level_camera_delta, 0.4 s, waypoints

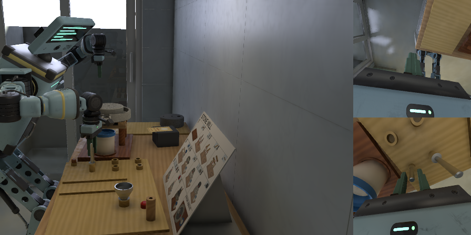R -331 491 1346, -1 100 -1, -14 -1 -99, 28. L -449 277 2075, 1 100 2, 10 2 -99, 0. Base. Camera 1358, 1 24 97, 100 -3 0

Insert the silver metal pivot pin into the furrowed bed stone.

R500500500501500500472 B500500500
